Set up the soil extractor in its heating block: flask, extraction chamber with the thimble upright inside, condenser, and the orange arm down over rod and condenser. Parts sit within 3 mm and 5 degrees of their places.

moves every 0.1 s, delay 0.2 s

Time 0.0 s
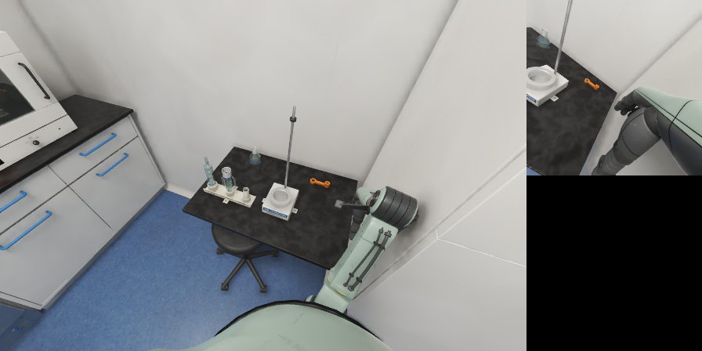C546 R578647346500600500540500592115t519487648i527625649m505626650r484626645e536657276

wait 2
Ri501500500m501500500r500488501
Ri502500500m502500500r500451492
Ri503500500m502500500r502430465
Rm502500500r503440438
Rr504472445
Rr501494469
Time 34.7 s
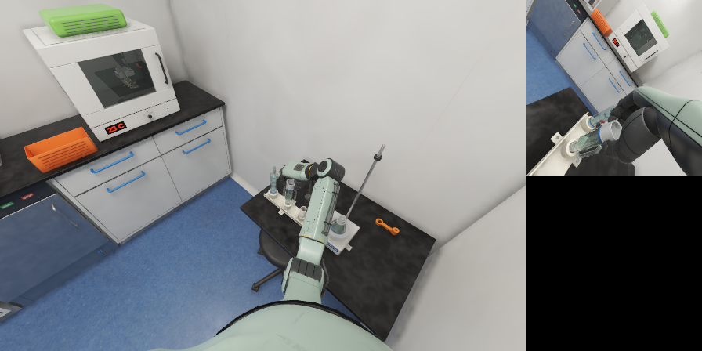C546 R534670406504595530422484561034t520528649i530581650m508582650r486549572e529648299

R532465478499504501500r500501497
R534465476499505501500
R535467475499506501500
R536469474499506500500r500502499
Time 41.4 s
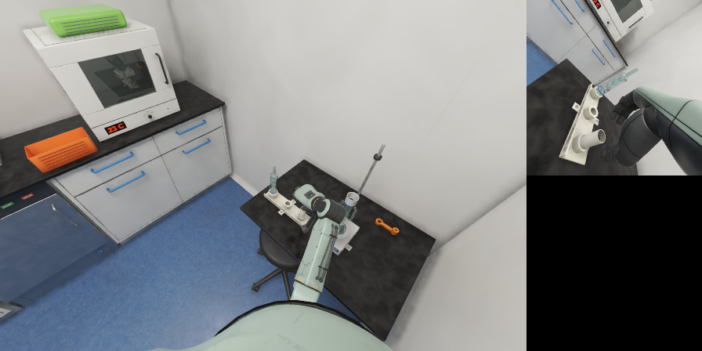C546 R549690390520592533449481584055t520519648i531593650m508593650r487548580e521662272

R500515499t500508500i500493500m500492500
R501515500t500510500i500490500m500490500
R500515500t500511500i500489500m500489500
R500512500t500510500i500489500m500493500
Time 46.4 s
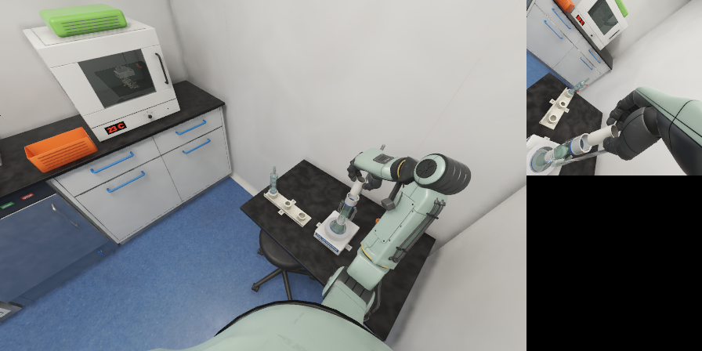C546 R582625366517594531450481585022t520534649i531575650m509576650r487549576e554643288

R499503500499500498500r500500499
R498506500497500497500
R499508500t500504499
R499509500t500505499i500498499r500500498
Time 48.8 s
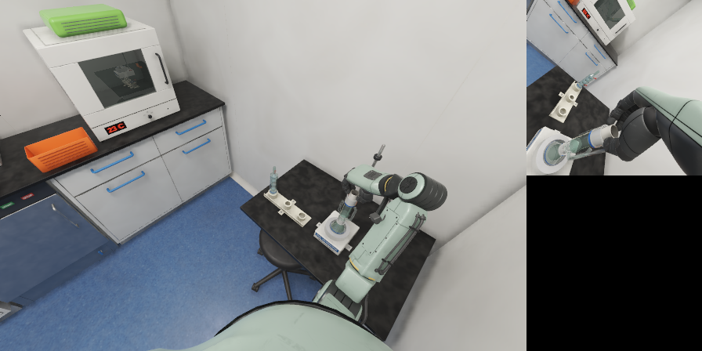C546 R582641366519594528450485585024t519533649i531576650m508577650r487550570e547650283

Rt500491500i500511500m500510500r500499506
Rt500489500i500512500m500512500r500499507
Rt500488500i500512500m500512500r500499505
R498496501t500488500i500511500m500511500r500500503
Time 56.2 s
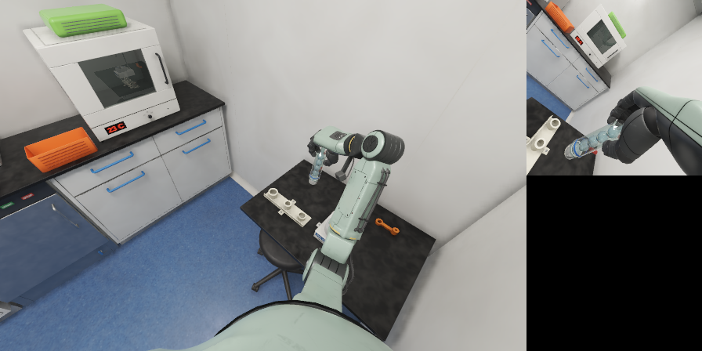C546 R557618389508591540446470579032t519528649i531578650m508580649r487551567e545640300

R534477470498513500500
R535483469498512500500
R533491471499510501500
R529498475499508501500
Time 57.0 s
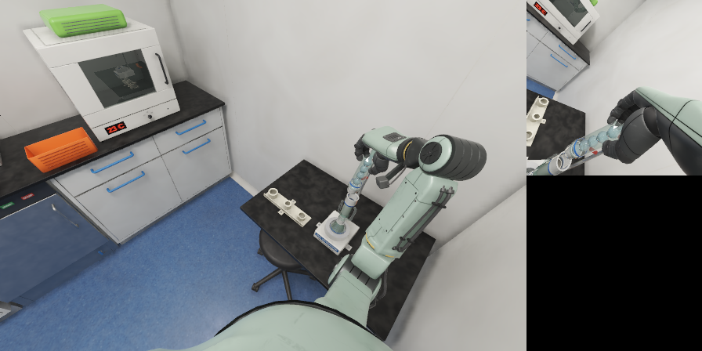C546 R582606366518592534472471592032t519528649i531578650m508580649r487551567e558638293

hold
hold
R500500500
hold
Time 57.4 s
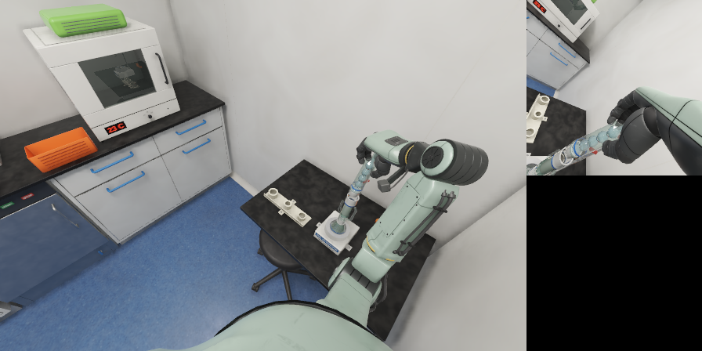C546 R582607365518592534473472592032t519528649i531578650m508580649r487551567e558638292

hold
hold
R499501501500500498500
R498503501499501497500
R497504502499501497500
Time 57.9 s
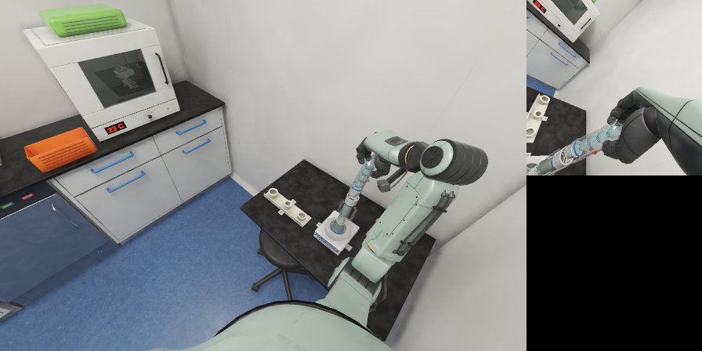C546 R582608366519592534473472592032t519528649i531578650m508580649r487551567e557639292

R498504502499501497500
R499505500499500498500
R499507499
R500510500
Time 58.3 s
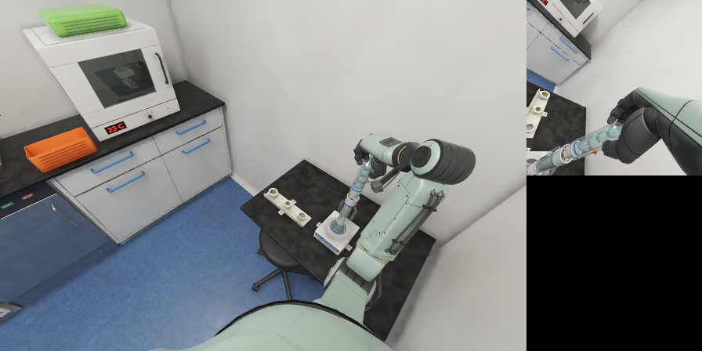C546 R582610366523592532473475593032t519528649i531578650m508580649r487551567e555640293

R500512500
R499513500
R500513500
R500509500
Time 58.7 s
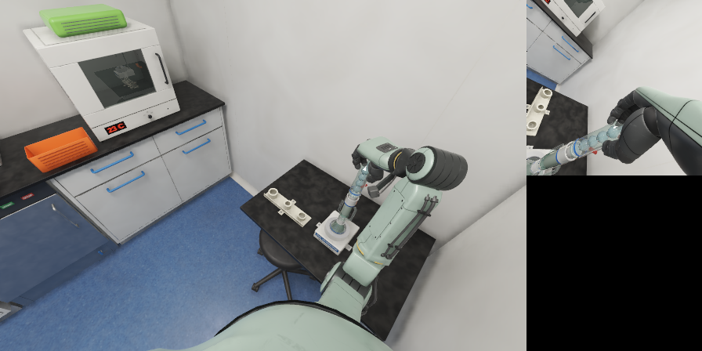C546 R582615366523592532472475593032t519528649i531578650m508580649r487551567e552643290

R500505499
Rt502516496
hold
hold
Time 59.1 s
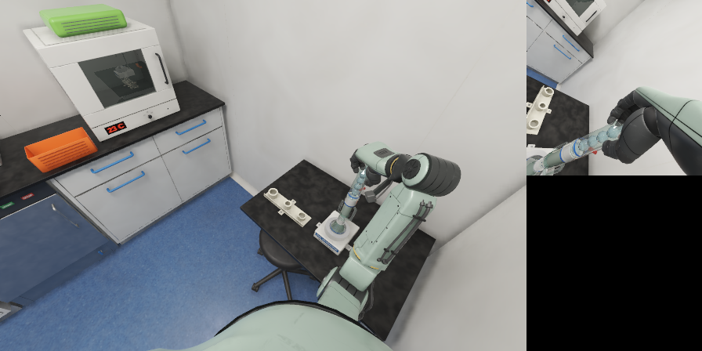C546 R582618366523592532472475593031t519528648i531578650m508580649r487551567e551645289

R500500501t502512498i499494499m500496499
R500499500t501504500i500498500m500499500
R500499500t500499500i500501500m500501500
hold
Rt500499500
Ri500501500m500501500
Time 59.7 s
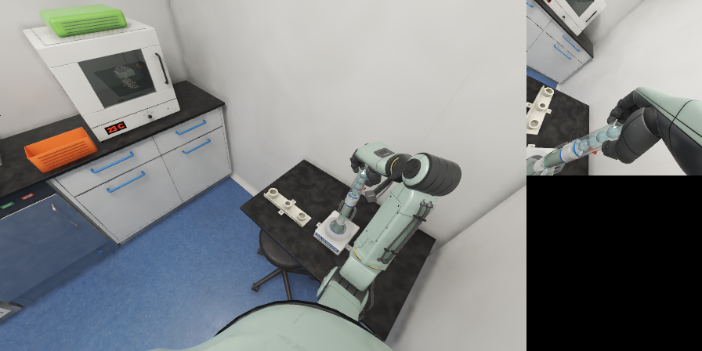C546 R582618366523592532472475593035t519526649i531580650m508581650r487551567e551645289

Rt500497500i500503500m500503500
Rt500494500i500509500m500509500r500499504
Rt500493500i500510500m500509500r500498506
Rt500497500m500506500r500499506
R500494500r500499507
R500485500r500499506
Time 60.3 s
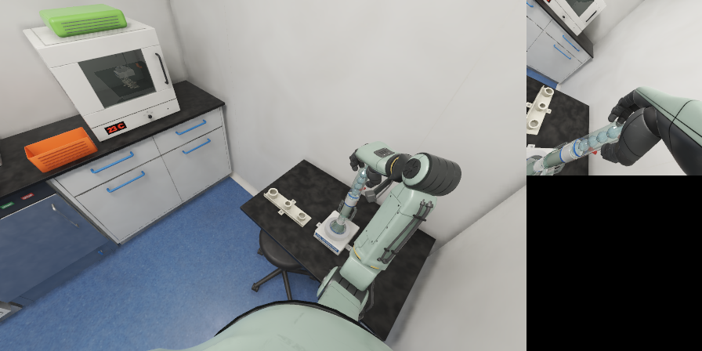C546 R582618366523592532472475593050t519520649i531589650m508590650r487550572e551645289

R500476500r500499505
R500469500
R506464495502501501500
R515463489505501502500r500500501
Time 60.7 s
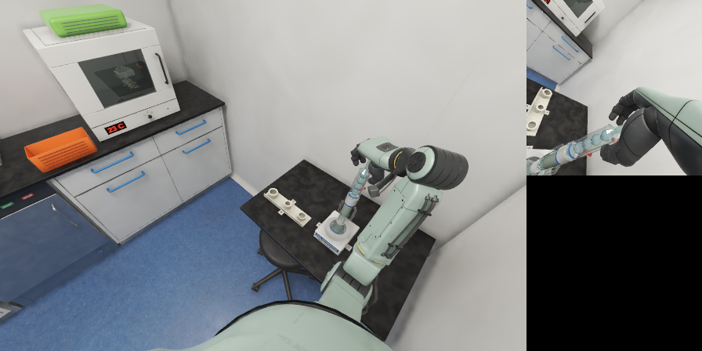C546 R582610366523592532472475593051t519521649i531591650m508591650r487549579e556638294

R529477484507506503500
R541498483506512504500
R543518487504516504500
R540531492501518503500
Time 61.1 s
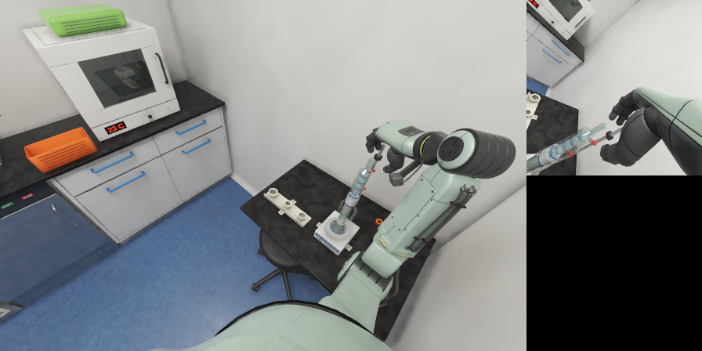C546 R591598361522590537480467592051t519521649i531591650m508591650r487549580e565635290

R536539496499519502500
R534542498498519502500
R533543498498519502500
R532544498498518502500
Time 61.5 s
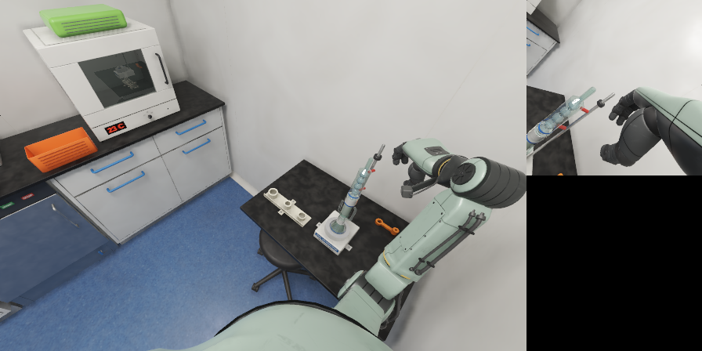C546 R609611357527591532507465594051t519521649i531591650m508591650r487549580e560643283

R531545498498518502500
R531545499498519501500
R531545500498518501500
R530546501499517502500
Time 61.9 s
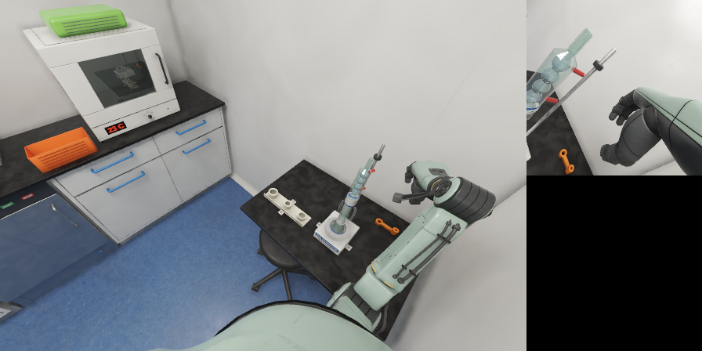C546 R623630356529593521534469589051t519521649i531591650m508591650r487549580e553649279

R528547503499517502500
R526549504499517502500
R524549506500515502500
R521549509501514502500
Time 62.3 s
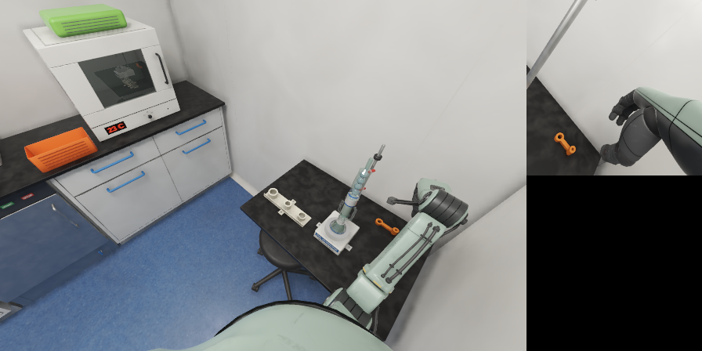C546 R637651356529595511558473577051t519521649i531591650m508591650r487549580e550651278

R519550511501514502500
R517551512501512501500
R514551514501511501500
R510552516502510501500
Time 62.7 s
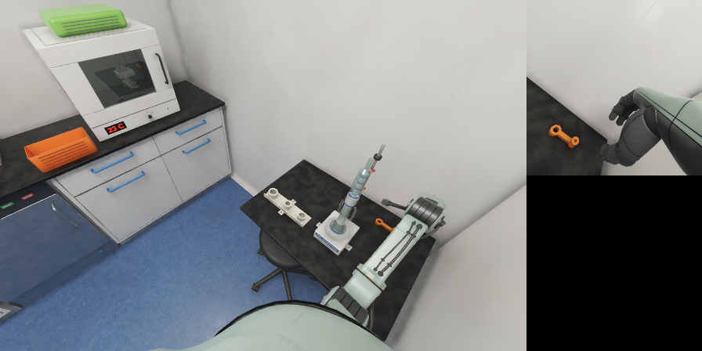C546 R647672360526596506574476563051t519521649i531591650m508591650r487549580e550650280

R508549517502509501500
R506545517502507501500
R503534514502505500500
R501523509501503500500
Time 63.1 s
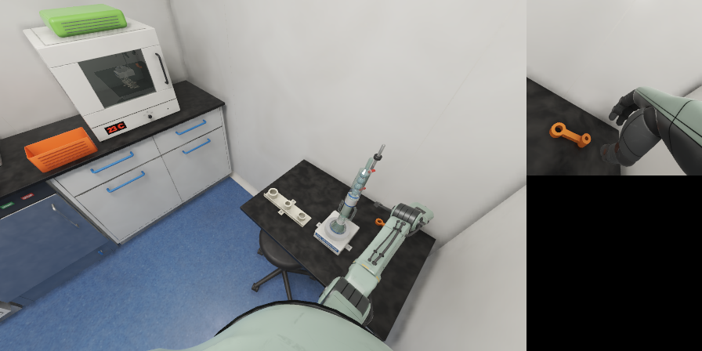C546 R652694366524597505583477550051t519521649i531591650m508591650r487549580e553645286

R500512505
R499505502
R499501501501500499500
hold
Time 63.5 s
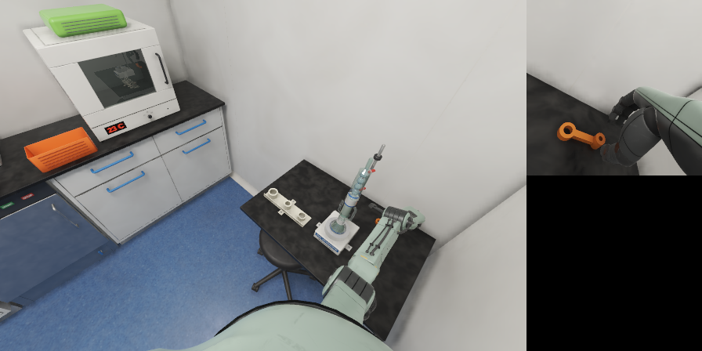C546 R653703370523597505585477547051t519521649i531591650m508591650r487549580e554643289

R499500500500500500500
hold
hold
R500506500t500503500i499497500m500498500
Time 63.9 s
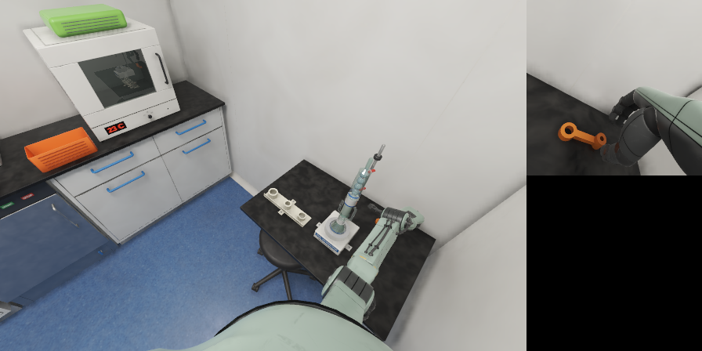C546 R652703370524597505585476546051t519521649i531591650m508591650r487549580e554643289

R500512501t500505500i499495500m500495500
R500516501t500505500i500495500
R500517501t500505500i500495500m500495500
R499515500t500504500i500495500m500495500
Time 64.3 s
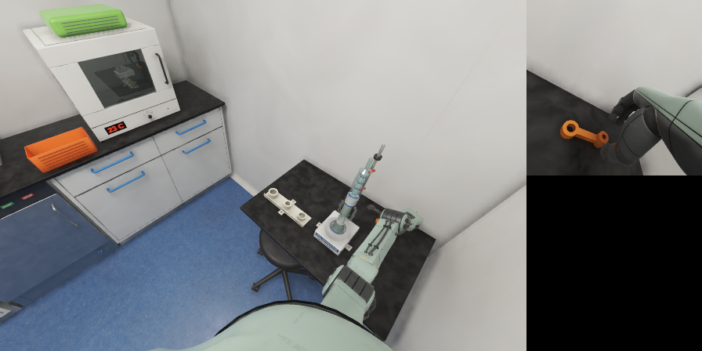C546 R652707370524597505585477546045t519524649i530587650m508588650r487549580e555642290

R499512500t500504500i500495500m500495500
Rt500504500i500495500m500495500
R500502500t500505500i500495500m500495500
Rt500505500i500495500m500495500
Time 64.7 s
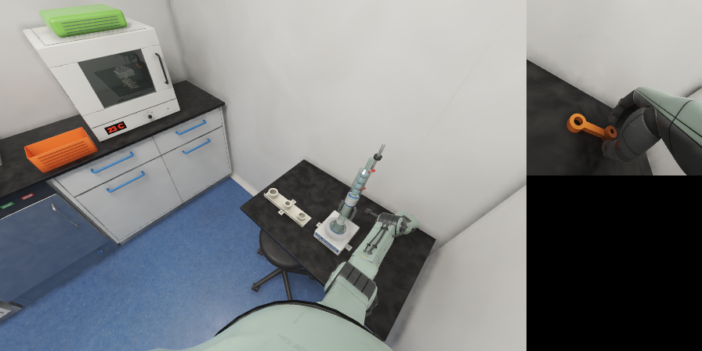C546 R652713370524597505585477546033t519529649i531581650m508582650r487549580e556641291

Rt500505500i500495500m500495500
Rt500505500i500495500m500495500
Rt500505500i500494500m500495500
Rt500499500i500499500m500495500
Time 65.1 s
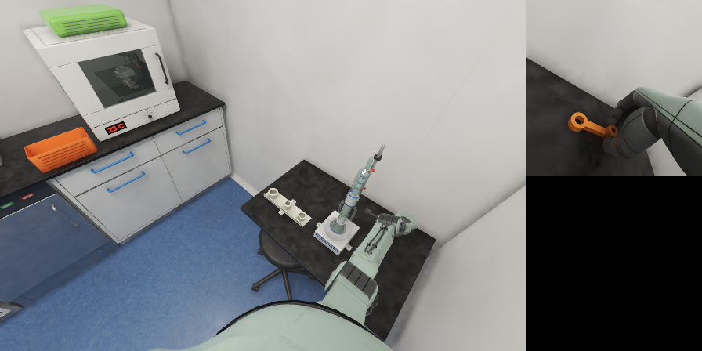C546 R652713370524597505585477546022t519534649i531575650m508576650r487549580e556641291

Rt500504499i500497499m500499499
Rt501510497i499495498m500497498r500500497
Rt501517495i499493497m500495497r500500496
Rt502517495m500494497
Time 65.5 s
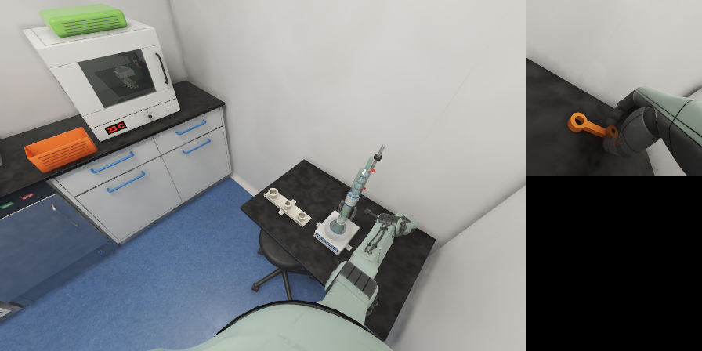C546 R652713370524597505585477546019t519535649i531573650m508573650r487549580e556641291

Ri499492498m500493498r500500497
Rm499493497r500500497
Ri498492498r500500497
Rr500501497
